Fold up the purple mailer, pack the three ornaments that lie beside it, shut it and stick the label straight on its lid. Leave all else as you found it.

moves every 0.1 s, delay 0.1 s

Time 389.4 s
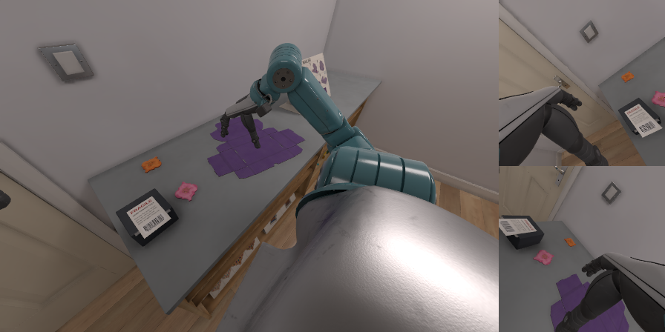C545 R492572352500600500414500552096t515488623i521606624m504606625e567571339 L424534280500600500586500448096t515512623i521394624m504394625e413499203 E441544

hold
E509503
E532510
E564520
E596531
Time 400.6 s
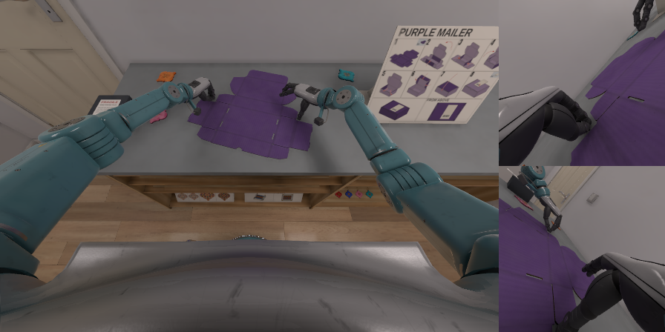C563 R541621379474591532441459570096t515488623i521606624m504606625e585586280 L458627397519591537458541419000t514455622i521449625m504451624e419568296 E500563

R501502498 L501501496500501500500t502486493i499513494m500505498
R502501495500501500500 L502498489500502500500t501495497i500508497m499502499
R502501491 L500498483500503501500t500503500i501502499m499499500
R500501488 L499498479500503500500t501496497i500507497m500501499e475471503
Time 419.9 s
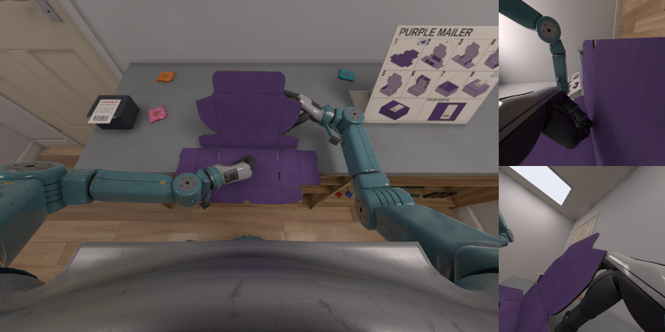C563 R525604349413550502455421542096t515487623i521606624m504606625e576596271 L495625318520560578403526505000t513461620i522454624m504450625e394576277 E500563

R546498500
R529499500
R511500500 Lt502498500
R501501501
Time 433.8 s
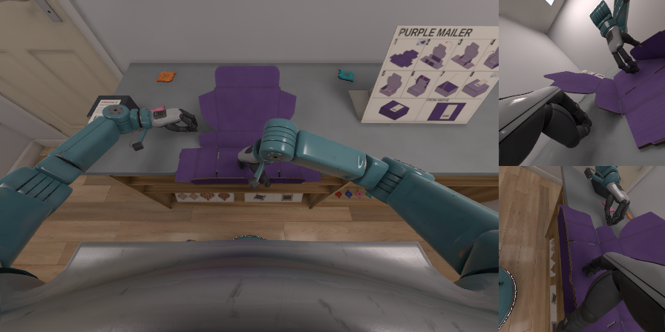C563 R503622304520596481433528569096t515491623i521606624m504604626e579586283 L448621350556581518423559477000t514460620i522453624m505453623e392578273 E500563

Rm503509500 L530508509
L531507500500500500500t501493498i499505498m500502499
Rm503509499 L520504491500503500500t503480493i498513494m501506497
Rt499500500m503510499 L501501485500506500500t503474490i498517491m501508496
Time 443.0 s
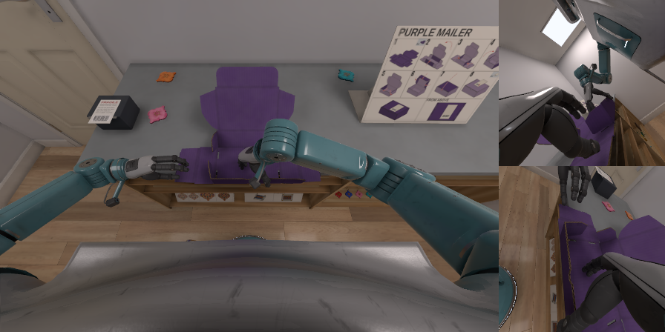C563 R503622304520596481433528569096t516492623i521606624m504607625e579586283 L444616303578561514440579490057t515490624i522418626m504418626e375576237 E500563

L486519487502488487500e520524470
L487527486503486490500e526527469
L490534486503484493500e533529469
L493540485503483495500e540531472
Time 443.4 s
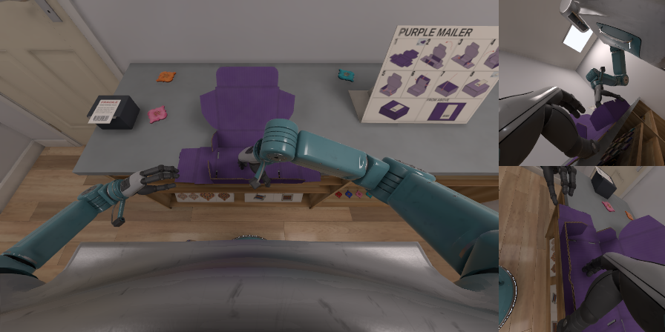C563 R503622304520596481433528569096t516492623i521606624m504606625e579586283 L438622298584544531459590484057t515489624i521417625m504417626e383586224 E500563

L494543486503483496500e547531480
L496543491502487497500e545528494
L501538498500493499500e537523511
L503527510e525517520
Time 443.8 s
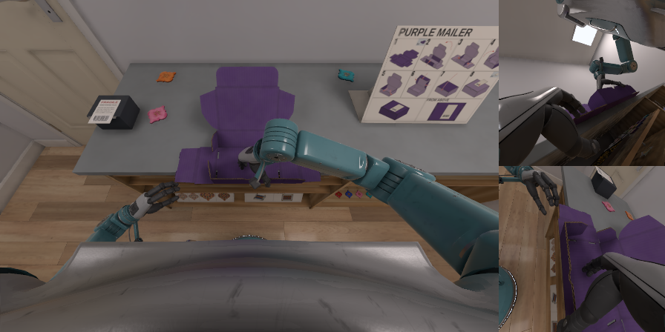C563 R503622304520596481433528569096t516492623i521606624m504607625e579586283 L435637293578538550468593480057t515489624i521417625m504417626e401598216 E500563

L502512520e515511523
Rm502514496 L500498524e506505515
L499487521498501502500
L497479514497502505500
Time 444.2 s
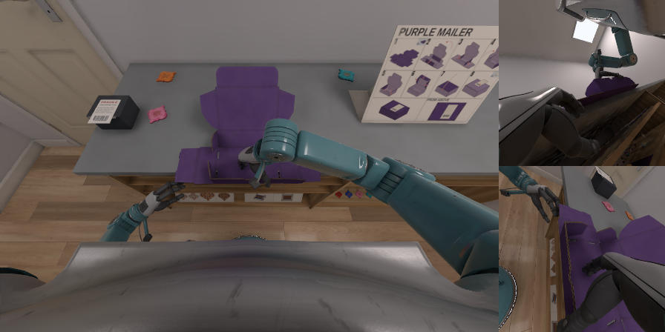C563 R503622304520596481433528569096t516492623i521606624m504607625e579586283 L436645299576537553469593479057t515489624i521417625m504417626e409603224 E500563

L496473507496503506500
Rm503514498 L498470504496505506500m500501499
L501469504497508506500
L504470506497510505500m501500499
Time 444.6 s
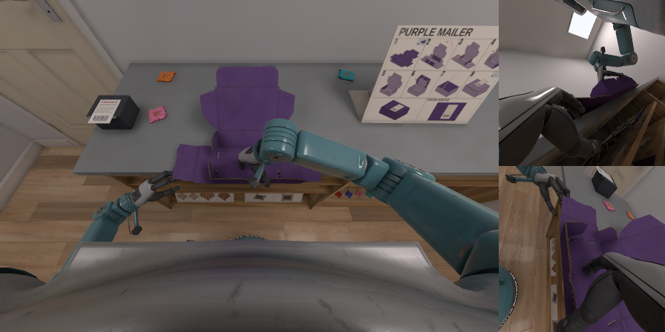C563 R503622304521596481433528568096t516492623i521606624m504607624e579586283 L435635302576546547461589476057t515489624i521417625m504418626e403600219 E500563

Rm503513499 L507471507497512505500e478487509
L510472510498513504500e479489516
L513475512499513503500m500498500e485492521
L516477514499512502500m500497501e490496525
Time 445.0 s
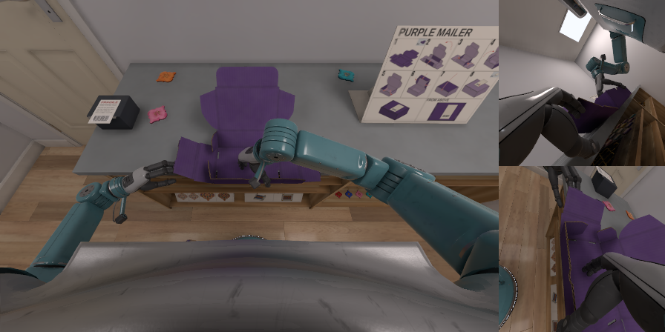C563 R503622304521596481433528569096t516492623i521606624m504607624e579586283 L438623304578553532451585480056t515489624i521417625m505419624e395595222 E500563

Rm502514499 L519478514499513502500e493496527
L521481513499514502500m499498501
L523484512500514501500
L524489510500513501500
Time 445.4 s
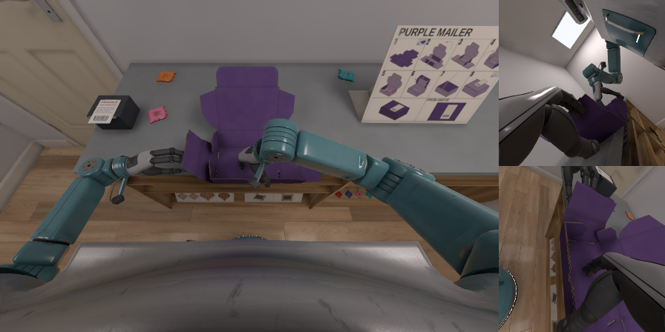C563 R503622304521596481433528569096t516492623i521606624m504606626e579586283 L446614309581556516445583489057t515489624i521417625m505417625e391593234 E500563

L525493507500510501500
L525495505500507500500
L525497504500506500500m500501500
L512500502500503500500
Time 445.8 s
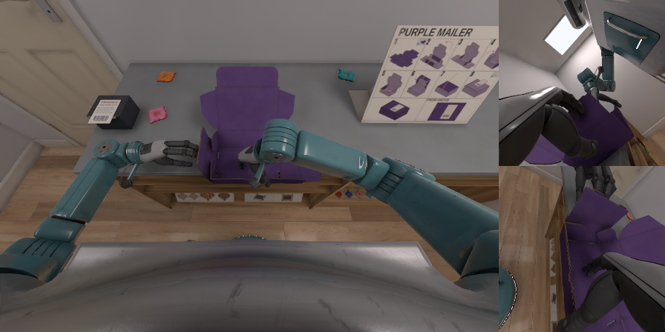C563 R503622304520596481433528569096t516492623i521606624m504606626e579586283 L457610311582557504443582498057t515489624i521418625m504417626e394594244 E500563

L490502501500498500500
L471506497500492499500
L465511493500487499500i501500501e486494470
Rm502514497 L464514488500484499500
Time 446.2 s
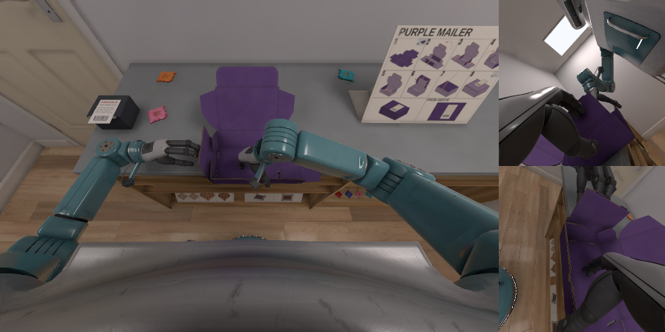C563 R503622304520596481433527569096t516492623i521606624m504606626e579586283 L455610311582557505443582497056t515489624i521417625m504417626e394594243 E500563

L464514483500483498500
L462512478500483497500
L460510472500484497500i499500499
L468507476501487498500
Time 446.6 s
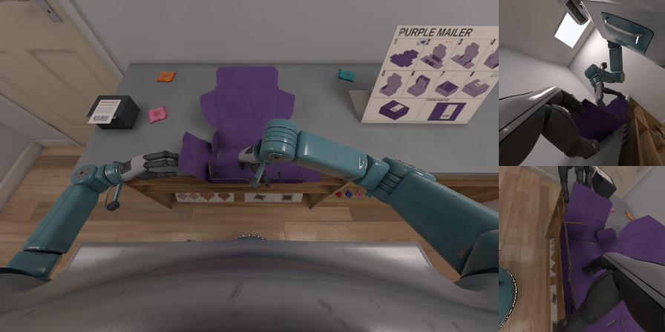C563 R503622304520596481433528569096t516492623i521606624m504606625e579586283 L439615305580554525448584484056t515489624i522417626m504418626e391592225 E500563

Rm503514497 L484504488
hold
hold
hold
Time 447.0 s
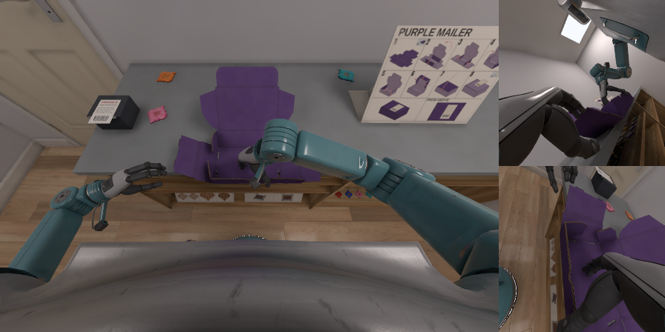C563 R503622304520596481433528569096t516492623i521606624m504607625e579586283 L431617298577553535452585479056t515489624i521417625m504418626e391591215 E500563

hold
hold
Le511509500
Rm502513498 Le521516500
Le524518501
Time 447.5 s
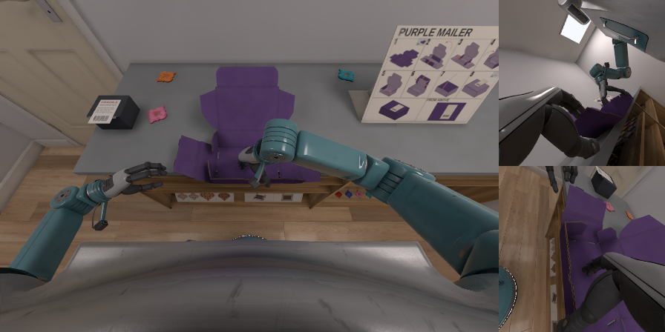C563 R503622304521596481433528569096t516492623i521606624m504607625e579586283 L431617298578553535451585479056t515489624i521417625m504418626e393592215 E500563

R500507498t499508502i500490501m500498500 L501496502496499501500t500505500i500495500m500495499e519512500
R500502498t499507502m500495500 L502488504489498504500t500511500i500490500m500489499e505501495
R500495498 L503481505484498506500t500516501i500485501m500485500
R501488498t500503501i500494500m501493501 L504479505482497507500t501515500i500486500m500483500
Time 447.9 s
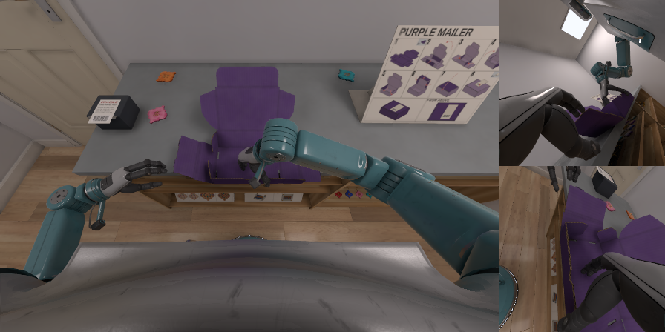C564 R503622303521596480433529568092t515495624i521597625m504607624e579585283 L431615299576557532450582473066t515493624i521412625m504413625e400597214 E500563

R500480500i500494500m500494500 L504479505482497507500t501513498i500490499m500486500
R500475500i500493500m500494500 L504480505483497507500i500493498
R501473500t500499500i500493500m500495500 L504481505483497507500t500505499
R503473501500499501500i500493501m500494501 L506481505482497507500
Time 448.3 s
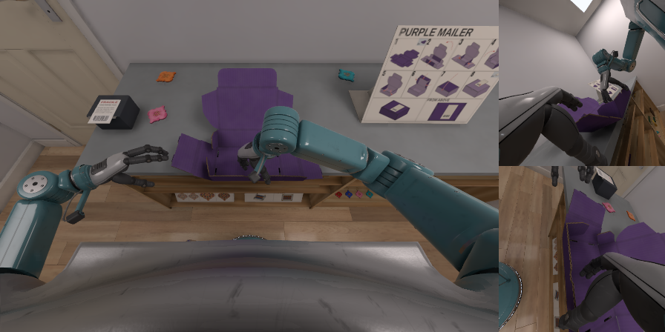C564 R504614303523595478433532567081t516498625i521590625m504598625e577583286 L432606300568571518443566451096t515510623i521397625m504394625e390589213 E500563

R508476502502497503500i500494500m500494500 L508481505482497508500
R515481503503495505500i500495500m500495500 L509482506483497508500
R520487504504494507500i500495500m500495500 L512483506483497508500
R522493505504494508500i500495500m500495500 L515484506484498509500
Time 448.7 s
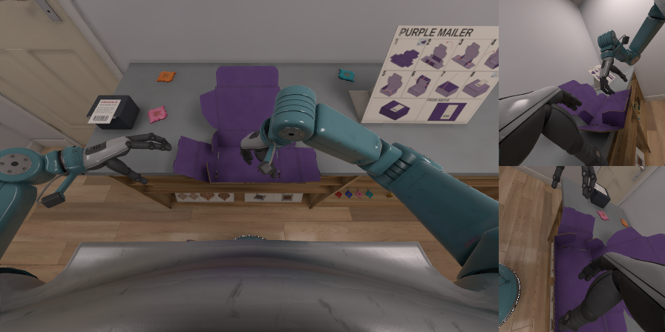C564 R507604303520596481429527565075t516497625i521582625m504591625e581580288 L435599302558581501439544434096t515513623i521395624m504394625e378578218 E500563

R522497505504493508500i500495500m500495500 L519486507484498509500
R521498505504493508500i500495500m500495500 L521488507485498509500
R520499505504494508500i500495500m500495500 L523490506486498510500e495486542
R520499504504494507500i500495500m500495500 L525491507486498510500e509510544
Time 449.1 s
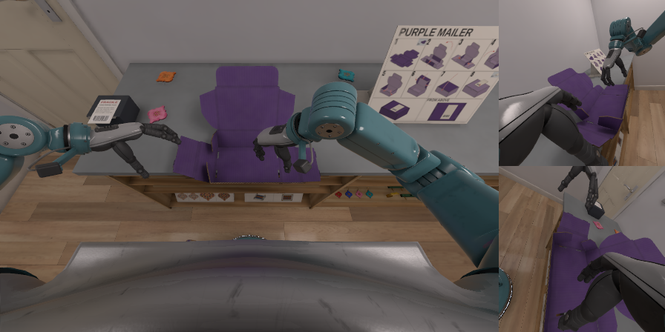C564 R515602306510599489420515559069t516497625i521576625m504585625e595578281 L442593304547587482436519425096t515512623i521395624m504394625e369564233 E500563

R521499504504494507500i500495500m500495500 L528492508486498510500e519521550
R521499505504494508500i500495500m500495500 L532493507487498512500e525519555
R522500505504493508500i500495500m500495500 L536496506488498514500
R523499505505493508500i500495500m500495500 L540501503492497516500
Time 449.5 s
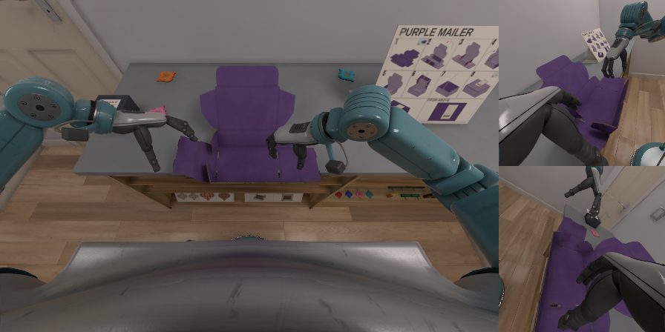C564 R523601307501600495415504553063t516497625i521571625m504580625e607576271 L452590306535588467437496422096t515512623i521395624m504394625e375569254 E500563

R523499505505493508500i500495500m500495500 L543508500496495517500
R522499505505493509500i500495500m500495500 L544514496501494517500
R522499505504493509500i500495500m500495500 L544518494504494517500
R522499506504494508500i500495500m500495500 L544521493506495517500
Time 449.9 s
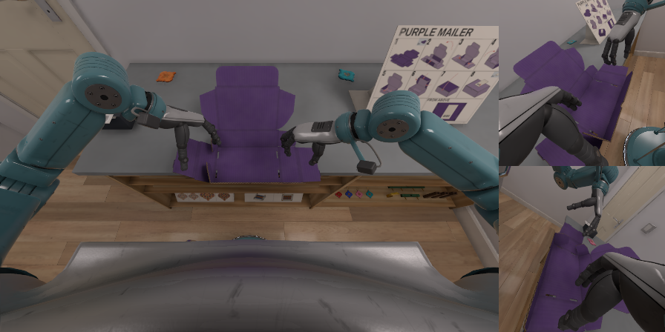C564 R532601310489599501411490544057t516497625i521564625m504573625e618570261 L468592306516590460445474420096t515512623i521395624m504394625e392574275 E500563

R522500507505494508500i500495500m500495500 L544523493506495517500e549499535
R522502509505493509500i500495500m500495500 L539526493506495515500e542490531
R521503511505494509500i500494500m500495500 L530530495505496512500e535494520
R518506516505495509500i500494500m500495500 L517533497502498507500
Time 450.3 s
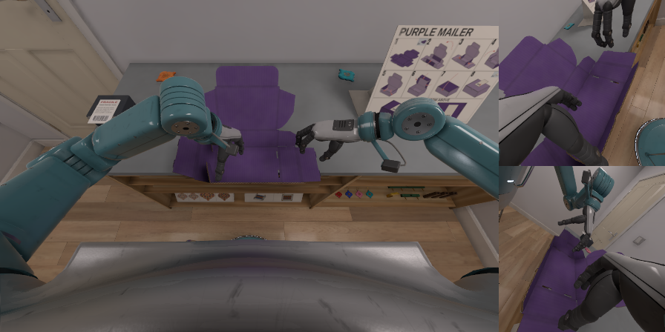C564 R540600313477597506409476534051t516497625i521558626m504567625e624565252 L485601303496594467459468415096t515512623i521395624m504394625e412575290 E500563

R515510520504496509500t500499500i500494500m500495500 L506533499501501502500
R510514524504498508500m500495500 L498529500500507500500
R505517527503499507500m500495500 L494523501500513500500
R502518528502501506500t500499500m500495500 L493517501500515500500
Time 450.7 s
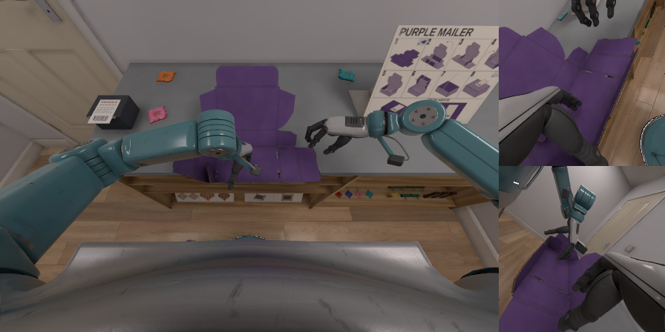C564 R547604321462592511412461526045t516496625i521551626m504560625e623569251 L491616303487595470461468414096t515512623i521395624m504394625e416577289 E500563

R501518529502501506500m500495500e482518515 L494513501500513499500
R500518528502501506500m500495500 L497510499500507499500
R500518528502501506500 L499509498500503500500e498506494
R501519529502502506500t500513502i499492497m500497498 L498510498499504501500
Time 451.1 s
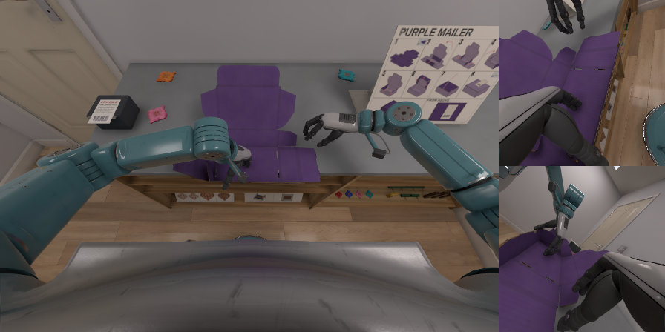C563 R548611334453587514416451525042t515495625i521550626m504554626e615578258 L489621303482595474446469422096t516513623i521395624m503395625e412578288 E500563

R501518530502502506500t500502500i501500500m500498500 L496511498498508501500t499498501m502498501
R501519529502502505500t500502499i501502500 L493511499498513501500
R501517526502502505500 L491510500497516501500t496495501m503496501
R500511516t500501499 L493510500497511501500t494493502m504496501
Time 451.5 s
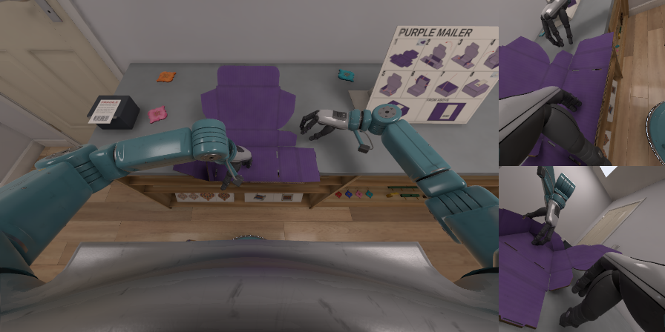C563 R548619346446582517422443525035t515500625i521548625m504551625e604584266 L488622304480596478439471427096t519517621i521395624m502396624e410578287 E500563

R500506506t498504500 L496510498496505502500t495493502
Rt497506500 Lm504496502
Rt497508500 Lm504495502
Rt498509500
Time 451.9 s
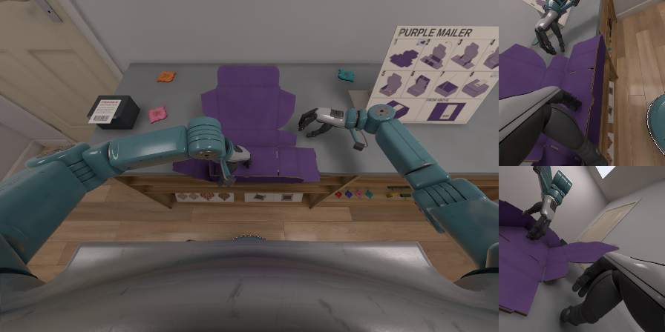C563 R548621350444581518423441525029t517507625i522550625m504551626e600584270 L487622305479596481432472433096t514510623i521395624m503396624e408577287 E500563

Rt499512500 Lm504494501
Rt500512500 Lt498500500m504493501
Rt500511500 Lt498501499
R492502505t500509500 Lt498501499m504492500
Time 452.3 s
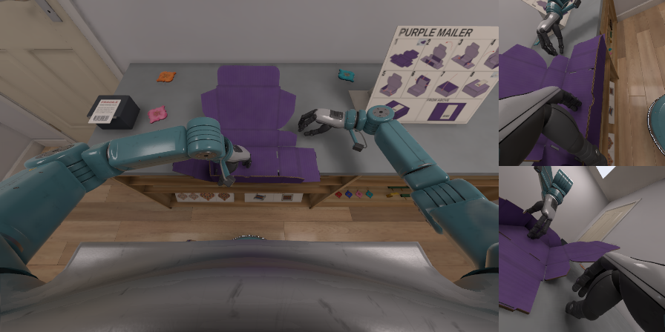C563 R548621350444581519423441525017t515519625i522550625m504551626e600585269 L487622305479596482432472432096t515510624i521395624m504396626e408577287 E500563

R478506511500501500500t500509500 Lt498501499
R468508510t500508500 Lt500502500
R467507502500499500500t500508500 Lt500502500m503491500
R480504493500497500500t500507500 Lm503491499
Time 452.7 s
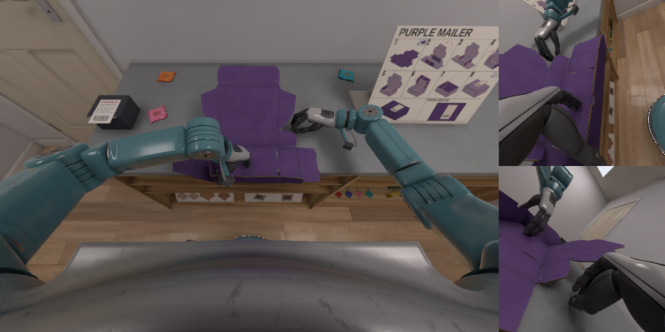C563 R540623353444581519423441526006t515530625i522550625m504551626e596586272 L487622305479596482432473432096t514511623i521395624m504396626e408577286 E500563

R501501486500494500500t500507500 Lm503490499
R514498483500492500500t500507500e513495496 Lt500499500
R518497482500490500500t500506500 Lt501499500m503490499
R512495480500490499500t501512496i499493498m500496498
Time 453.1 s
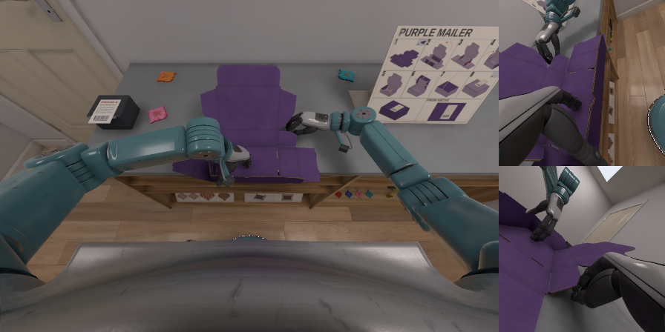C563 R538624348443581515422441520000t515538625i522551625m504551626e596587271 L487622305479596482432472432096t514513623i521395624m504395625e408577287 E500563

R504493478500490498500t502522490i498485494m500492496 Lm503489499
R496492477499490498500t502523489i498484493
R490492479499491497500t502513494i498490495m500497498
R485493482500493496500t501505498i499495498m500499500 Lt499499500m503488499
